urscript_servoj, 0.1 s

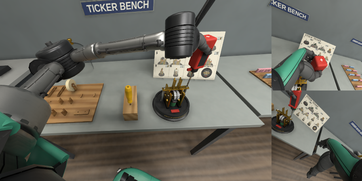R joints 27 67 21 120 83 -100 6, 416 -360 1098, 0 -1 -100, 94 35 0, 96, tips 15 -12 123, 21 106 124, 4 106 125, -13 107 122, -28 104 102. L joints 95 34 -75 122 31 -83 144, 540 -32 1127, 52 -69 -50, -79 -61 1, 36, tips 13 -21 124, 21 -71 125, 4 -72 126, -12 -73 122, -28 -67 109. Torso joints 230. Base. Head 24 38. Camera 138 34 1282, 63 32 -71, 40 -92 -6
servoj([0.4794, 1.1623, 0.3670, 2.0943, 1.4512, -1.7427, 0.1031]) # right
rq_move(0) # right
set_thumb([0.015, -0.012, 0.123]) # right
set_index([0.021, 0.106, 0.124]) # right
set_middle([0.004, 0.106, 0.125]) # right
set_ring([-0.013, 0.107, 0.122]) # right
set_little([-0.028, 0.104, 0.102]) # right
servoj([1.6509, 0.5999, -1.3092, 2.1230, 0.5427, -1.4414, 2.5072]) # left
rq_move(160) # left
set_thumb([0.013, -0.021, 0.124]) # left
set_index([0.021, -0.071, 0.125]) # left
set_middle([0.004, -0.072, 0.126]) # left
set_ring([-0.012, -0.073, 0.122]) # left
set_little([-0.028, -0.067, 0.109]) # left
set_torso([0.230])
set_base([0.000, 0.000, 0.0000])
set_head([0.4133, 0.6680])

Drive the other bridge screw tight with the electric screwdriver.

servoj([0.4822, 1.1643, 0.3617, 2.0917, 1.4517, -1.7402, 0.1030]) # right
servoj([1.6535, 0.5874, -1.3148, 2.1163, 0.5378, -1.4645, 2.5131]) # left
rq_move(200) # left
set_thumb([0.010, -0.059, 0.109]) # left
set_index([0.020, -0.049, 0.118]) # left
set_middle([0.004, -0.059, 0.122]) # left
set_ring([-0.012, -0.066, 0.120]) # left
set_base([0.000, 0.000, -0.0003])
